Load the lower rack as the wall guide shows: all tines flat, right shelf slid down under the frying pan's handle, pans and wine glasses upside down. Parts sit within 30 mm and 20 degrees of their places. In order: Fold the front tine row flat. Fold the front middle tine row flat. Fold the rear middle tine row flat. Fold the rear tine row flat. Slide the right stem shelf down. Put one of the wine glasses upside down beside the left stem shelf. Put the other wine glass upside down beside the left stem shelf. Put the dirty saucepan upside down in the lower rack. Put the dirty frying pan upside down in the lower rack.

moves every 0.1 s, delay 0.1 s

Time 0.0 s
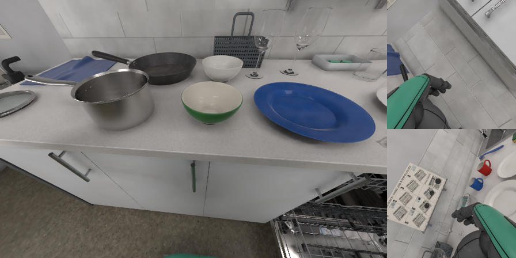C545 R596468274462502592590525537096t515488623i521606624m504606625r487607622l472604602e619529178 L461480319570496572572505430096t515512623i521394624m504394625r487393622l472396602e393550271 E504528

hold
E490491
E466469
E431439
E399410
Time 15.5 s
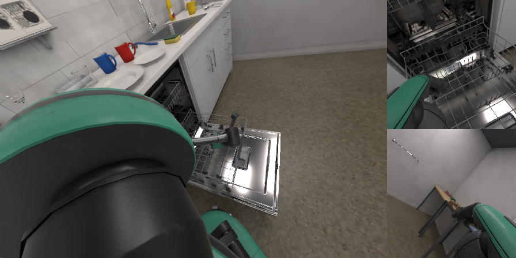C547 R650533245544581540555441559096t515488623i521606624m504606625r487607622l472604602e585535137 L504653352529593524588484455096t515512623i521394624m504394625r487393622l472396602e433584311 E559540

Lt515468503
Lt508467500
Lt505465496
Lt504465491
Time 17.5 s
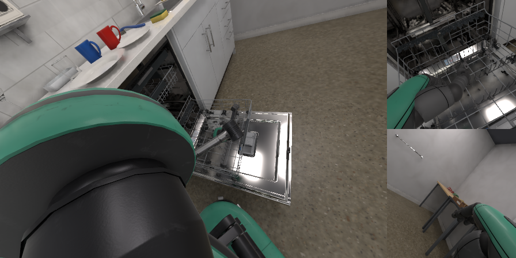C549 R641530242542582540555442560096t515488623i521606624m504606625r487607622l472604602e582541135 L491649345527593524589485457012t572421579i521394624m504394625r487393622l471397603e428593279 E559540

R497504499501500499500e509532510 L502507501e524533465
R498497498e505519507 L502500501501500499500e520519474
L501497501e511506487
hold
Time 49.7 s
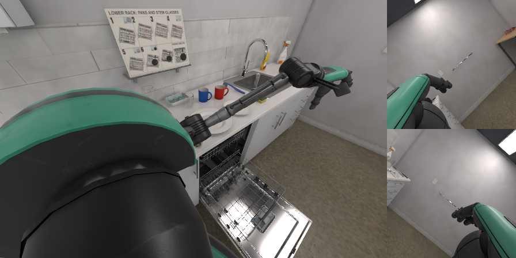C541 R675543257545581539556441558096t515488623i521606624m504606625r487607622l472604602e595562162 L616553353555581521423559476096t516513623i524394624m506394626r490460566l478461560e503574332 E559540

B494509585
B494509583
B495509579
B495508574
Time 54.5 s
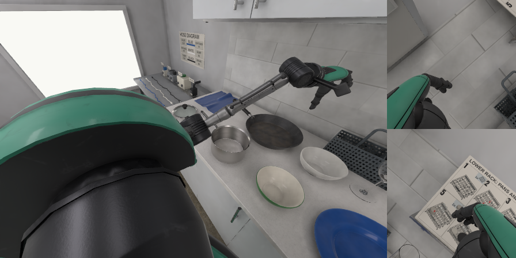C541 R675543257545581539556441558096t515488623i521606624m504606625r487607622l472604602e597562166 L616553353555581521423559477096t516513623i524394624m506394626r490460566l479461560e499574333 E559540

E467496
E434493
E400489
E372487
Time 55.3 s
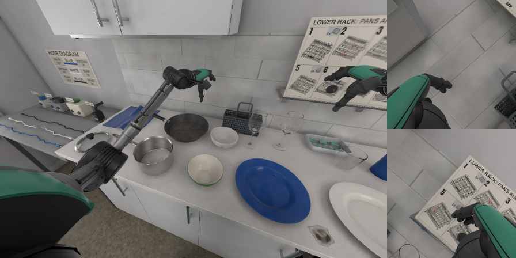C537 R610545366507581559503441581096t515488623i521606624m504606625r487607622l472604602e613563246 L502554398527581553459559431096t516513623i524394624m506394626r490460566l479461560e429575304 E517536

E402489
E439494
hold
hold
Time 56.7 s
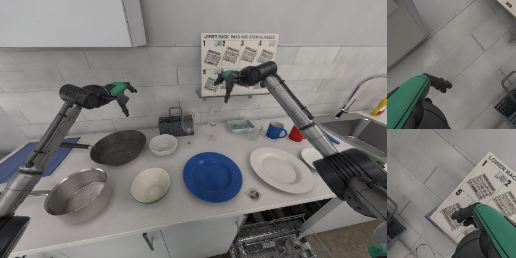C535 R532551399485588545464452580093t515495625i521601626m504604626r488604622l472602603e588562296 L431555383502581559491559420096t516513623i524394624m506394626r490460566l478461560e404576267 E492533

R469513503490498496500
R469513503490497496500
R469513504490497496500
R469513504490497496500
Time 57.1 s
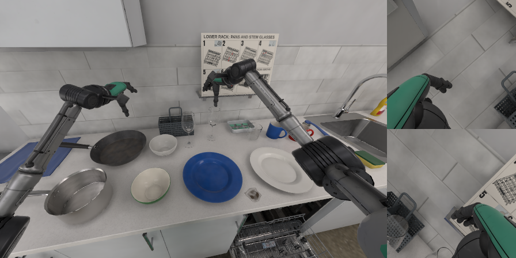C535 R519557401489595531459467585096t515490624i521603625m504604626r488604622l472602603e576558303 L431555383502581559491559420096t516513623i524394624m506394626r490460566l478461560e403576267 E492533

R469513504491498496500
R469513504490498496500
R469514504490498496500
R469513504490497496500
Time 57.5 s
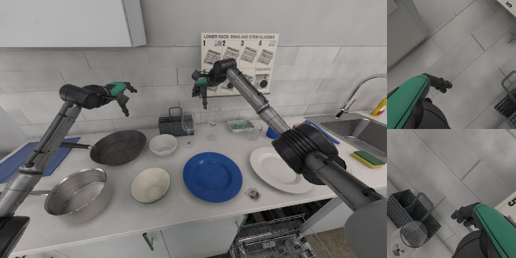C535 R507563402493598516454483587096t515491624i521603625m504604626r488604622l472602603e563552307 L431555383502581559491559420096t516513623i524394624m506394626r490460566l478461560e404576267 E492533

R471512504491497496500
R473511504492498496500
R480509502495499497500
hold
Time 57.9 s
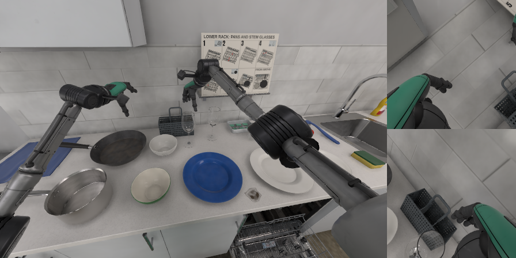C535 R495568403499600502450498587096t515491624i521603625m504604626r488604622l472602603e545540308 L431555383502581559491559420096t516513623i524394624m506394626r490460566l478461560e404576267 E492533

R499501501500500500500
hold
hold
hold
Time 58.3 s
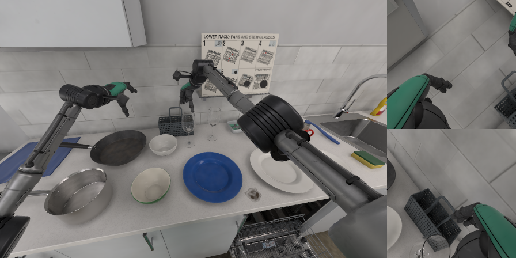C535 R493569403500600500450500586096t515491624i521603625m504604626r488604622l472602603e539536307 L431555383502581559491559420096t516513623i524394624m506394626r490460566l478461560e403576267 E492533

hold
hold
R499500500
hold
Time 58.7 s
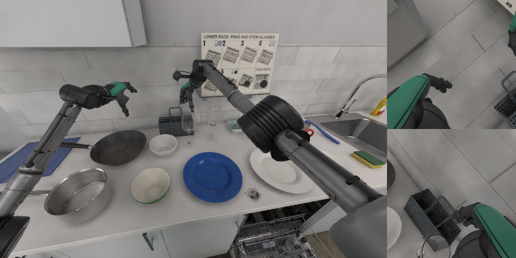C535 R493569403500600500450500586096t515491624i521603625m504604626r488604622l472602603e540536307 L431555383502581559491559420096t516513623i524394624m506394626r490460566l478461560e404576267 E492533

hold
hold
R502511495
R503523491
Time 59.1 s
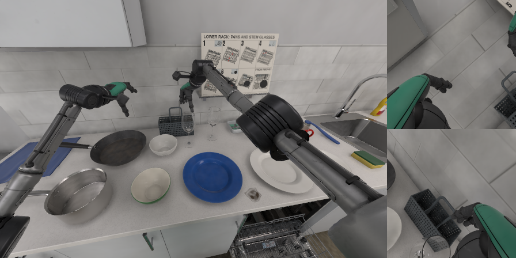C535 R493570403500600500450500586096t515491624i521603625m504604626r488604622l472602603e539536307 L431555383502581559491559420096t516513623i524394624m506394626r490460566l478461560e404576267 E492533

R503531493
R501529497
R500528499
R500528499
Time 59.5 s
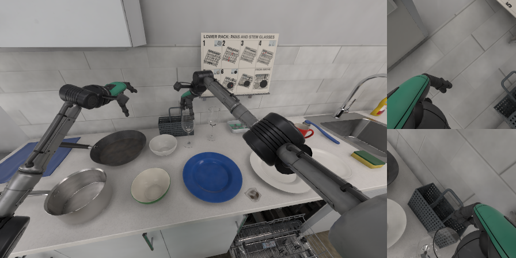C535 R493580401500600500450500586096t515491624i521603625m504604626r488604622l472602603e545548308 L431555383502581559491559420096t516513623i524394624m506394626r490460566l478461560e403576267 E492533

R500528500
R500527500
R500517500
hold
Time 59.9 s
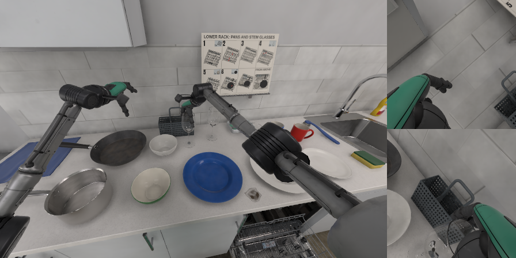C535 R493591401500600500450500586096t515491624i521603625m504604626r488604622l472602603e546553307 L431555383502581559491559420096t516513623i524394624m506394626r490460566l478461560e404576267 E492533

hold
hold
Rt500505501i500493501m500495500r500495500l500498501 Lt499495501i500504501m501505499
Rt500511501i500487501m500489500r500489500l500494503 Lt500492502m501504500r500500499
Rt500512500i500488500m500489500r500488500l500494503 Lt500498501i500502501m500501500r500500499
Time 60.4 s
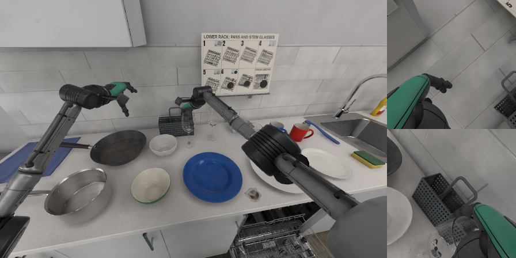C535 R493593401500600500450500586095t515492624i521601625m504603626r488602622l472602603e546554307 L431555383502581559491559420096t515512623i524396625m506395625r490460566l478461560e404576267 E492533

Rt500509500i500491500m500489500r500488500 Lt500495502i500498500m500503501
Rt500509500i500497500m500490500r500495500l501494503 Lt500487503i500502501m500507501r500500498l500500498
Rt500498500i500502500m500495500r500495500l501491503 Lt500499500i500498499m500501500r500500501l501500500
Rt500511500i500496500m500499500 Lt500495501i500501500m500502500r500500499l501500499
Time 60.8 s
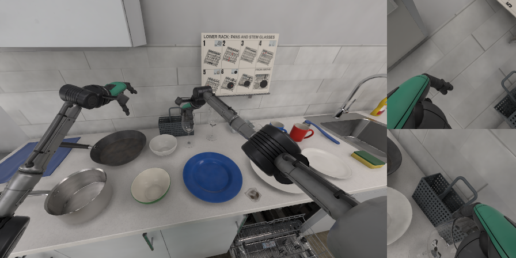C535 R493593401500600500450500586072t515503625i521589626m504590626r488588622l472595607e546554307 L431555383502581559491559420087t515503626i524400626m506401626r490460565l478461559e404576267 E492533

Rt501524499i500489500m500496499 Lt500508498i500498499m500497499r500500501l500500501
Rt501534496i500484499m500493499
Rt501531497m500491499
R500490500t501530496i499482499m500489499r500495500l500499500 L505496493502500500500i500499500m500499500
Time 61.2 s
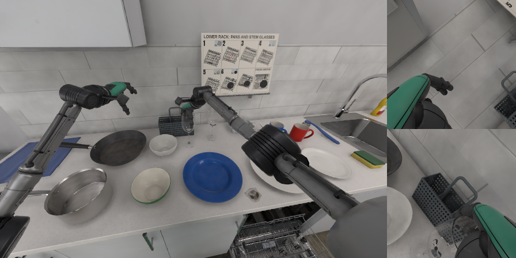C535 R493593401500600500450500586069t515506625i521589626m504591625r488586622l473587609e546554307 L431555383502581559491559420090t515505625i523400626m506400625r490460566l478461559e404576267 E492533

R500474500 L513491482504501499500
R500460500 L520486472506502498500
R500455498m501489499 L522484468507503498500
R501456497499500500500 L522483469507503498500
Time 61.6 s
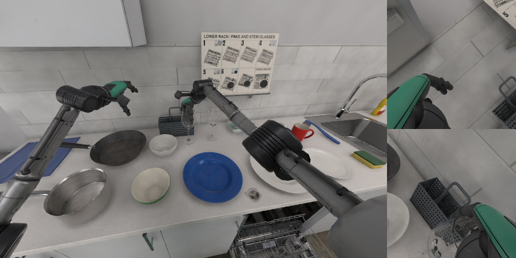C535 R493585401500600500450500586069t516506625i521589625m503591625r487585622l473586609e546550307 L436552377504577563491563423094t515508624i524399626m506399625r490460566l478461559e403579264 E492533

R502460497497500502500 L522484471506503499500
R505468495493499507500 L522483472506503499500
R509477491488499513500 L523482473505503499500
R512483487485500518500 L524481473504503499500
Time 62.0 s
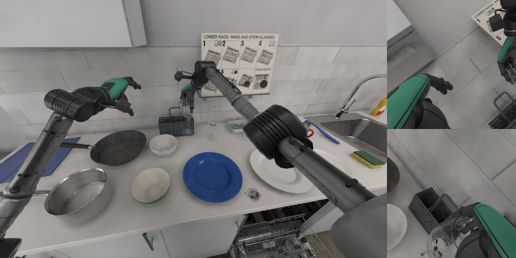C535 R494569400496600495449502586069t516506625i521589625m504591625r487585622l473586609e544541308 L445545365508571570489571430094t515508624i524399626m506399625r490460566l478461559e402583260 E492533

R514487485483500520500 L524480473504504500500
R514489485482500521500 L523479474503504500500
R514490485481500521500 L523477476502505500500
R513490484481500521500 L523476478501505500500
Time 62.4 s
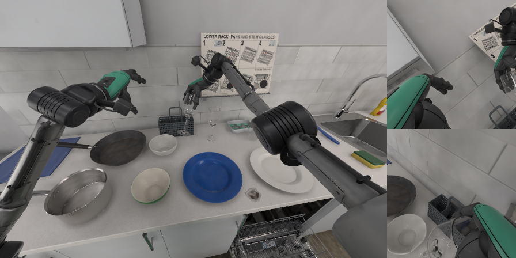C535 R498563393470592473448508585069t516506625i521589625m504591625r487585622l473586609e549540309 L454537354512567574486575435094t515508624i524399626m506399625r490460566l478461559e403584260 E492533

R514491484481499521500t499530496 L522475479500505501500
R514492484481499521500 L522474479500505501500
R514491484481500521500 L523472481499506501500
R512492483481500521500 L523471482497507501500
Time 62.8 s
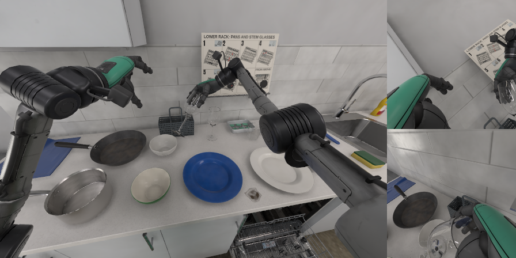C535 R502559386446569452444514582069t515506625i521589625m504591625r487585622l473586609e554541309 L464527346517566573481575437094t515508624i524399626m506399625r490460566l478461559e405579266 E492533

R512492483482499521500 L522470484496507502500
R512492483482499521500e515527495 L521469486495507502500
R512492482481499521500e514531493 L521469487495507502500
R512494482481499521500 L521468489494507502500
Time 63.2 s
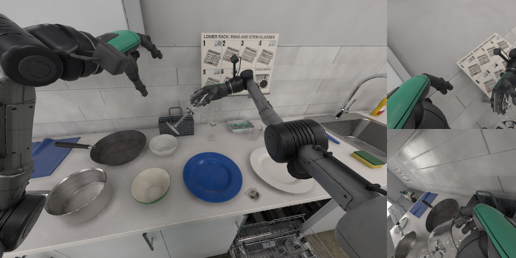C535 R506554379430536438440517578069t514506625i521589626m504591625r487585622l473586609e559550308 L473515339522570568474571435094t515508624i524399626m506399625r490460566l478461559e409569277 E492533

R511493482481499521500t502530496i499483499 L520466492492508502500
R511493481481500521500 L520464494491508502500
R511493481481500521500 L519464494490508503500
R511493481481499521500e503540480 L519464496490509503500
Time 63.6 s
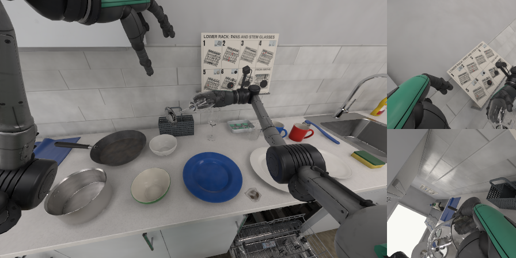C535 R510550371425497434434519573069t514506625i521589625m504591625r487585622l473586609e562566303 L482502335526578557464563431094t515508624i524399626m506399625r490460566l478461559e417553287 E492533

R510493481481499521500e503537477 L519464498489509503500e515450509
R509493481481499521500e504537474 L519467500489509502500e509449502
R508492480482499522500e501536471 L519472501489507502500e506453498
R508493480482499522500e503536468 L519481502491506501500e507465497
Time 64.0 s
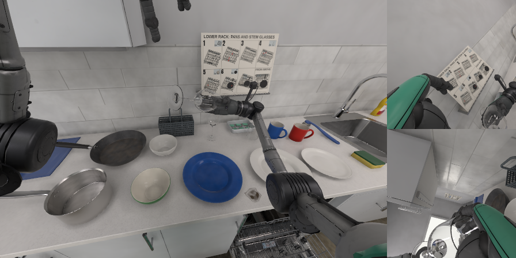C535 R514546364432459439429518568069t514506625i521589625m504591625r487585622l473586609e564582293 L490488334528587541453550427094t515508624i524399626m506399625r490460566l478461559e423533291 E492533

R508492480481499522500e505533465 L521489502494504500500e506474497
R508493480481499521500e503531463 L522498503497502500500e503484497
R508492480481499521500e501528461 L524503503499501500500e501488498
R507492479482500521500e497526460 L524508503499501500500e500492498
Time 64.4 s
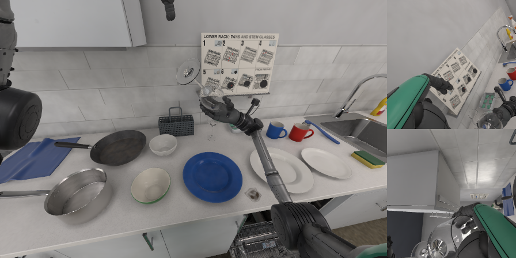C535 R518541356449427454424512564069t514506625i521589625m504591625r487585622l473586609e565595280 L498483334529591530447541426094t515508624i524399626m506399625r490460566l478461559e426520290 E492533

R506491479482500521500e491524459 L524510503e500494498
R505493483485499517500 L518509502e498496498
L509505501e498500499
hold
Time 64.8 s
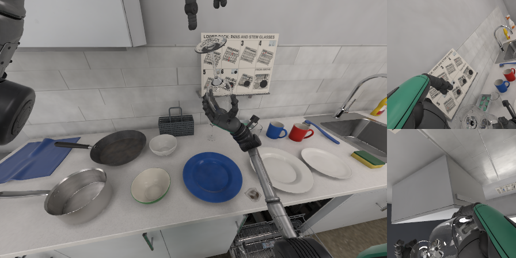C535 R522537349473407475422506562069t515506625i521589625m504591625r487585622l473586609e563605264 L508487335529591529447540426094t515508624i524399626m506399625r490460566l478461559e427517289 E492533

R500500501500500500500
R500500500
hold
hold
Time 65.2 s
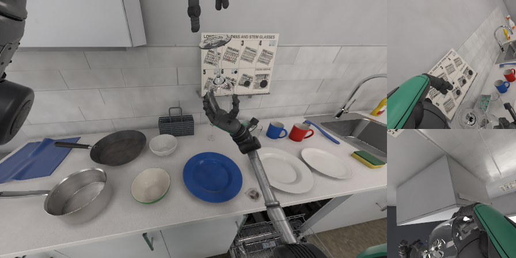C535 R522537349475406477421506561069t515506625i521589625m504591625r487585622l473586609e562605263 L508487336529591529447541426094t515508624i524399626m506399625r490460566l478461559e427517289 E492533

Rt503530496
hold
L499500500
hold
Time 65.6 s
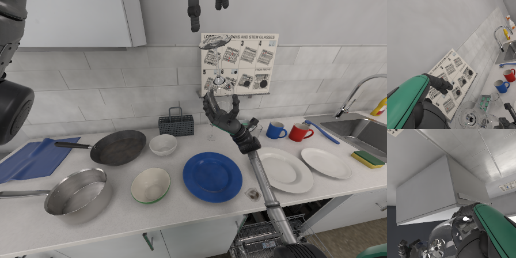C535 R522537349475406476421506561069t516506625i521589625m504590625r487585622l473586609e562605263 L508487336529591529447541426094t515508624i524399626m506399625r490460566l478461559e427517289 E492533

hold
Rt500530496r501496499 L500499499
hold
L501501499
L503512501501500500500
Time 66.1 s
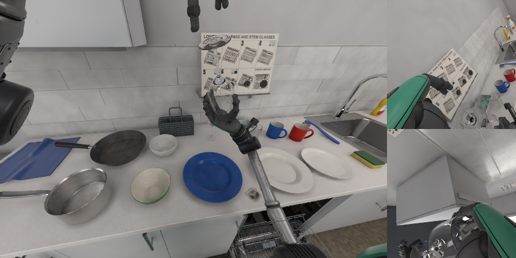C535 R522537349475406476421506561069t516506625i521589625m504590625r487584621l473586609e562605263 L508487335529591529447541426094t515508624i524399626m506399625r490460566l478461559e426517289 E492533

L506523503502500499500
L507527505
Rt499530496r501496500 L507525506
L507522506
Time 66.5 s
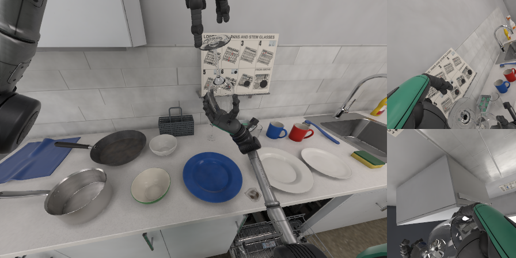C535 R522537349475406476421506561069t516506625i521589625m504590625r488584621l473586609e562605263 L510494337530590531447542427094t515508624i524399626m506399625r490460566l478461559e425523290 E492533

L507519506
L504512503
hold
L500500500
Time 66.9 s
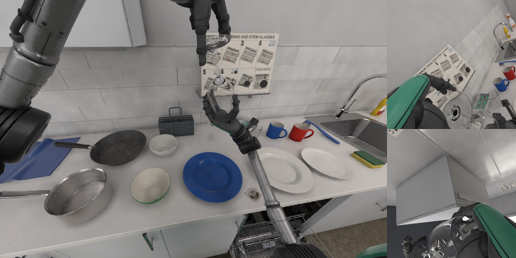C535 R522537349475406476421506561069t515506625i521588625m504590625r488585621l473586609e562605263 L512502339530590530447542427094t515508624i524399626m506399625r490460566l478461559e425527291 E492533

hold
Lt500497500i500502500m500503500
Lt500491500i500508500m500508500
Lt500488500i500511500m500512500
Lt500489500i500510500m500512500
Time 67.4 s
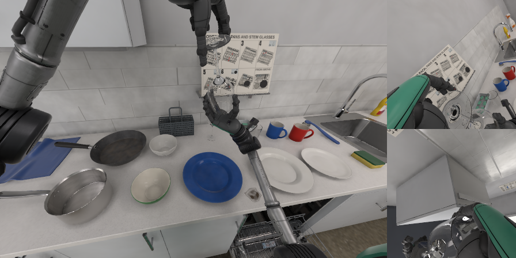C535 R522537349475406476421506561069t515506625i521588625m504590625r488585621l473586609e562605263 L512502339530590531447542427086t515504625i523402626m506402625r490460566l478461559e425528291 E492533

Lt500489500i500510500m500512500
Lt500488500i500510500m500512500
Lt500489500i500510500m500512500
Lt500498500i500499500m500499500
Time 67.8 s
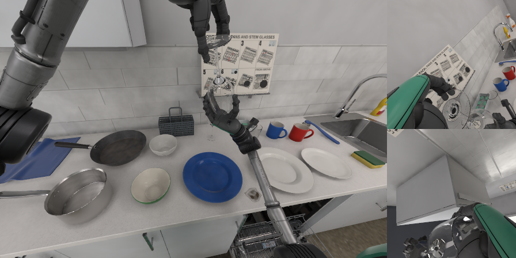C535 R522537349475406476421506561069t515506625i521588625m504590625r488585621l473586609e562605263 L512502339530590531447542427058t515490625i523415626m506418625r490460566l478461559e425528291 E492533

Lt500492500i500503500m500499499r500499498l501500498
Lt501485498i499507499m500502498r500500497
Lt501484498i499509499r500500497l501500497
Lt501482498i499514499m500508499r500500497
Li499515499m500508499r500500497l501500498
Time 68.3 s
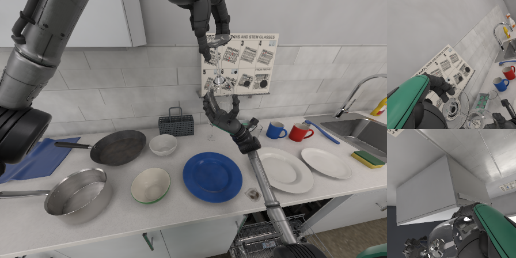C535 R522537349475406476421506561069t515506625i521588625m504590625r488585621l473586609e562605263 L512502339530590530447542426050t516485624i523415625m506423624r490460563l479460557e425528291 E492533

Lr500500497l500500498
Lt501484498r500500497l500500498
R500500500t500522498i499488500m501492499r500497500
Rt500508500i500496500m500497500r500499500 Lt501483498m500505500r500499497l500499498
Rt500499500i500501500m500501500r500501500
Rt500499500l500502500
Rt500499500i500502500m500502500r500502500 Lm500505499r500499499l500499499
Rt500499500i500502500m500503500r500503500l500503500
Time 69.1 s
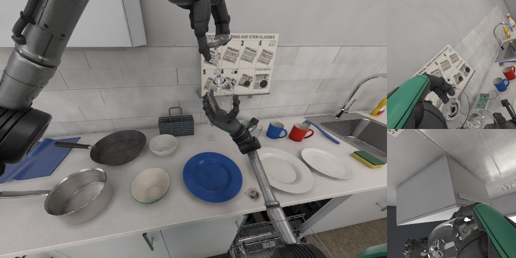C535 R522537349475406476421506561073t514503624i521590625m504592625r487586621l473588609e562605263 L512502339530590531447542427049t515485624i524416625m506425625r490459557l478459552e425528291 E492533

Rt501494500i500506500m500506500r500507500l500506498
Rt501489500i500511500m500510500r500512500l500511495 Lr499499499l500499499
Rt501486499i500513499m500512500r500518500l499513494
Rm500508500r500513500
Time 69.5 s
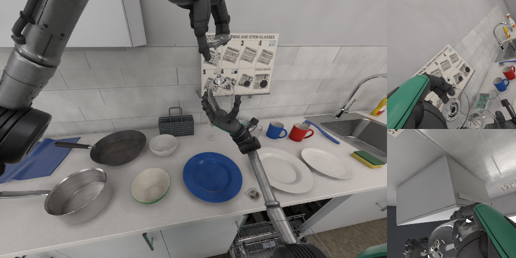C535 R522537349475406476421506561092t515494625i522600626m504600626r487597622l473595607e562605263 L512502339530590530447542427049t515485624i524416625m506425625r490458556l478458551e425528291 E492533

hold
Rl500503498
hold
hold
